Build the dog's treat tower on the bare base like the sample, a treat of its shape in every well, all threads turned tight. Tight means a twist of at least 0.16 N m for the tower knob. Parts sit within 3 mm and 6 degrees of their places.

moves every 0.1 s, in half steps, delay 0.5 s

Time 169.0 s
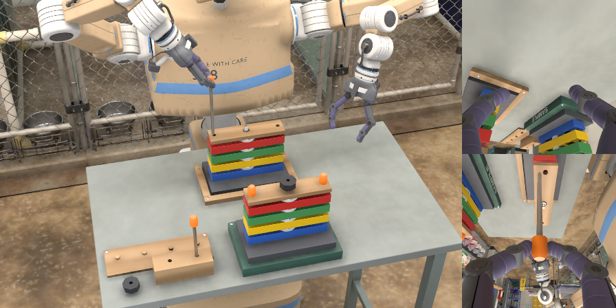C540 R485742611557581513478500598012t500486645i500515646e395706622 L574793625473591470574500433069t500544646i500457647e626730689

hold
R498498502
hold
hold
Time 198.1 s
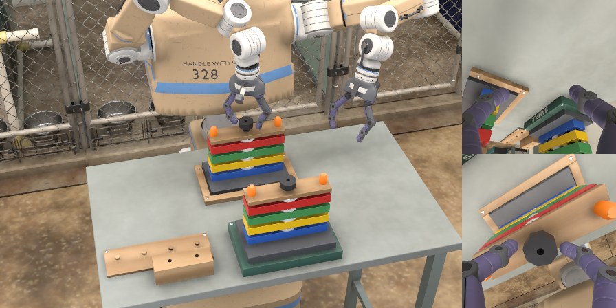C540 R507779616499600500402499522048t500467646i500532646e451695638 L575793625473591470574500433069t500544646i500457647e626729689

R498496502500392500500e503504494
R498496502500392500500
R498498502500392500500e504502500
R498498502500392500500
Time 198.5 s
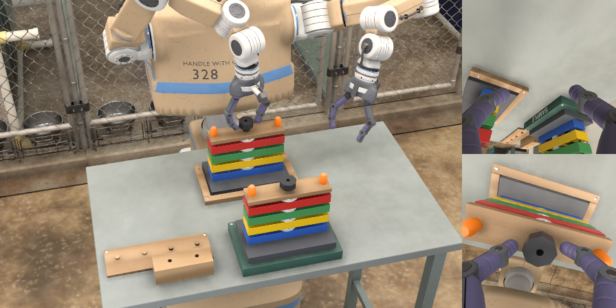C540 R507779616500600500415500447048t500467646i500532646e451693640 L575793625473591470574500433069t500544646i500457647e626729688

R498498502500392500500
R496498502500398500500
R498498504500410500500
R498498502500430498500
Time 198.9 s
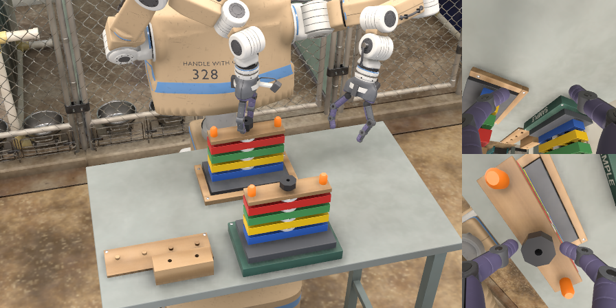C540 R507779616500600500477500403048t500467646i500532646e451693640 L574793625473591470574500433069t500544646i500457647e626729688

R496498502500464498500
R496498502500488500500
hold
hold
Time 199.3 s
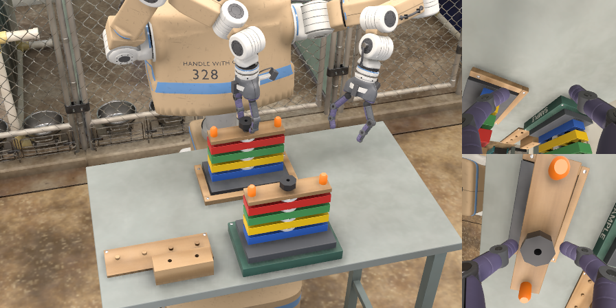C540 R507779616500600500549500413048t500467646i500532646e452692642 L575793625473591470574500433069t500544646i500457647e626729689

hold
Rt500510500i500490500
R496496503t500504500i500495500
Rt500513496i500481495
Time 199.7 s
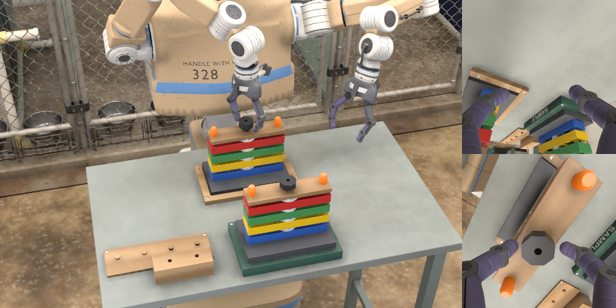C540 R507779616500600500569500427048t500467646i500532646e453691646 L574793625473591470574500433069t500544646i500457647e626729688

Rt500499500i500496501
Rt500501500i500499500
R498498502500508500500t500512497i500483495
R498498502500544500500t500525491i500468486
R498498502500584500500t500530487i500460479
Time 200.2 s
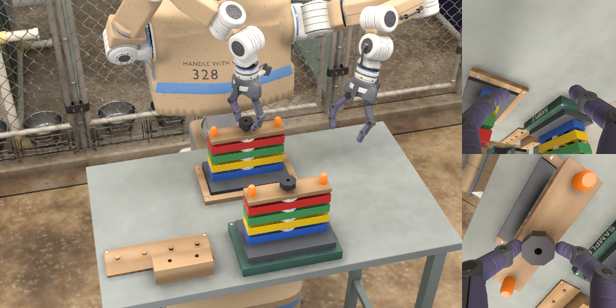C540 R507779617500600500569500427037t500473646i500526646e453691646 L575793625473591470574500433069t500544646i500457647e626729688

R498498502500604498500t500528488i500462480
R498498502500608498500t500528488e493516461
R498498502500608500500t500527489i500463482
R498498502500610500500t500526489i500464482
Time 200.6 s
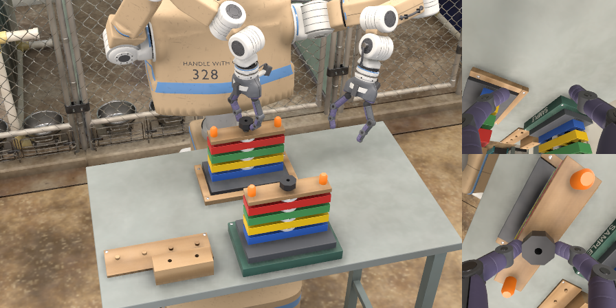C540 R507779617500600500564500423032t500475645i500523646e453691646 L575793625473591470574500433069t500544646i500457647e626729688

R498498502500610500500t500525490i500465484
R498498502500608500500
R498498502500608500500t500524490i500466484
R498498502500608500500
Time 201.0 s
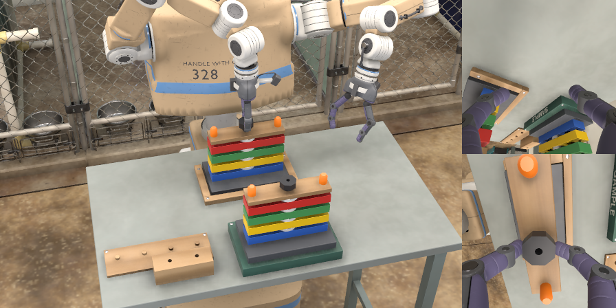C540 R507779617501600500497500400030t500476645i500523645e451692641 L574793625473591470574500433069t500544646i500457647e626729689

R498498502500610500500t500523491i500467485
R498498502500608500500
R498498502500610500500
R498498502500608500500
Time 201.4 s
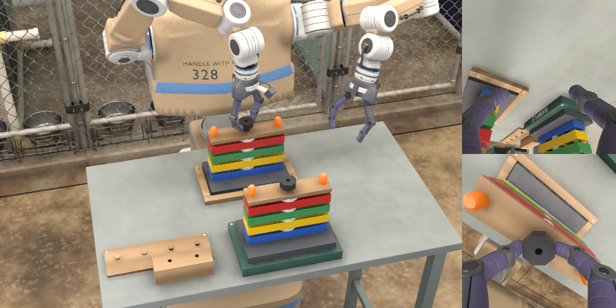C540 R507779617500600500427500432030t500476645i500523646e450695636 L575793625473591470574500433069t500544646i500457647e626730689

R500498502500608500500
R500498502500610500500e507510493
R498498502500608500500e504502500
R498498502498610500500e504502500
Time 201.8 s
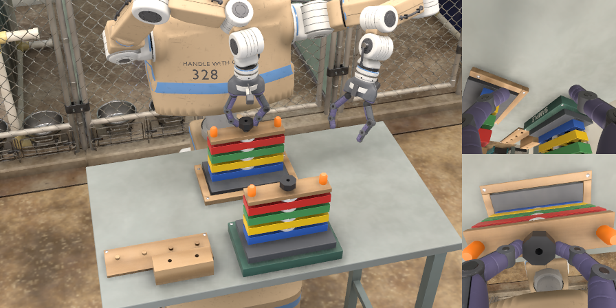C540 R507779617500600500400500504030t500476645i500523646e451699631 L574793625473591470574500433069t500544646i500457647e626730689

R500498502498608500500e504502500
R500498502500610500500e504500502
R498498502500608498500e502502500
R500498502500608498500t500522492i500468486e502502500
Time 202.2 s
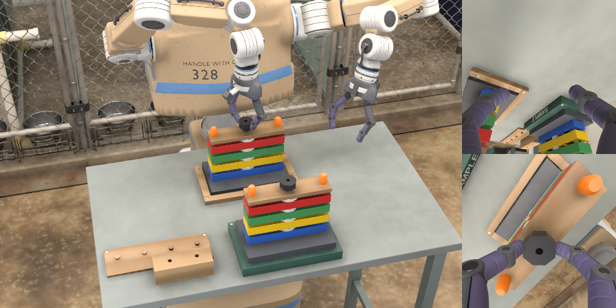C540 R507779617500600500439500580030t500476645i500523646e451701628 L574793625473591470574500433069t500544646i500457647e626730689

R500498502500608500500e504500502
R498498502500608500500e504502500
R498498502500612500500e504502498
R498498500500610500500e502500500
